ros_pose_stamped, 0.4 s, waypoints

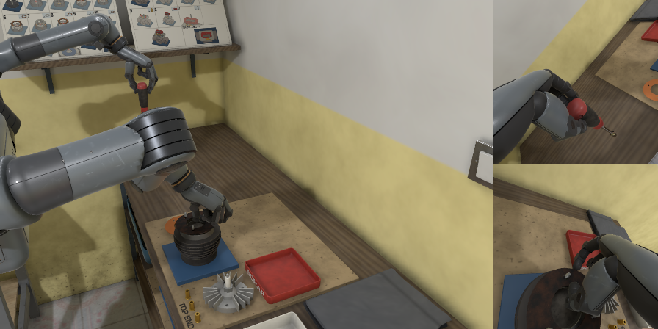R 542 -3 132, 3 8 -100, 79 -61 -3, 11, tips 17 27 108, 25 63 109, 6 44 65, -13 42 58. L 499 447 398, 0 0 -100, -94 34 0, 20, tips 16 -28 124, 25 -67 125, 6 -60 123, -14 -43 57. Base. Camera 223 -862 738, 40 81 -43, 89 -45 -2
right_pose: {position: {x: 0.5417, y: -0.0031, z: 0.1319}, orientation: {x: -0.897, y: -0.439, z: -0.031, w: 0.031}}
right_gripper: {position: 0.0105}
right_thumb: {thumb_x: 0.0174, thumb_y: 0.0265, thumb_z: 0.1081}
right_index: {index_x: 0.0254, index_y: 0.0631, index_z: 0.1088}
right_middle: {middle_x: 0.0056, middle_y: 0.0440, middle_z: 0.0654}
right_ring: {ring_x: -0.0135, ring_y: 0.0421, ring_z: 0.0578}
left_pose: {position: {x: 0.4993, y: 0.4473, z: 0.3980}, orientation: {x: -0.574, y: 0.819, z: 0.002, w: 0.000}}
left_gripper: {position: 0.0198}
left_thumb: {thumb_x: 0.0163, thumb_y: -0.0275, thumb_z: 0.1236}
left_index: {index_x: 0.0254, index_y: -0.0673, index_z: 0.1250}
left_middle: {middle_x: 0.0056, middle_y: -0.0603, middle_z: 0.1231}
left_ring: {ring_x: -0.0136, ring_y: -0.0431, ring_z: 0.0567}
base: {forward: 0.0000, left: 0.0000, turn_left: 0.000}

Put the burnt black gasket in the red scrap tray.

right_pose: {position: {x: 0.5413, y: -0.0032, z: 0.1437}, orientation: {x: -0.897, y: -0.439, z: -0.031, w: 0.031}}
right_gripper: {position: 0.0076}
right_thumb: {thumb_x: 0.0178, thumb_y: 0.0274, thumb_z: 0.1068}
right_index: {index_x: 0.0255, index_y: 0.0605, index_z: 0.1075}
right_middle: {middle_x: 0.0056, middle_y: 0.0440, middle_z: 0.0653}
right_ring: {ring_x: -0.0133, ring_y: 0.0417, ring_z: 0.0581}
left_pose: {position: {x: 0.4990, y: 0.4473, z: 0.3984}, orientation: {x: -0.574, y: 0.819, z: 0.002, w: 0.000}}
left_gripper: {position: 0.0050}
left_thumb: {thumb_x: 0.0192, thumb_y: -0.0416, thumb_z: 0.1197}
left_index: {index_x: 0.0244, index_y: -0.0548, index_z: 0.1210}
left_middle: {middle_x: 0.0046, middle_y: -0.0586, middle_z: 0.1224}
left_ring: {ring_x: -0.0135, ring_y: -0.0432, ring_z: 0.0567}
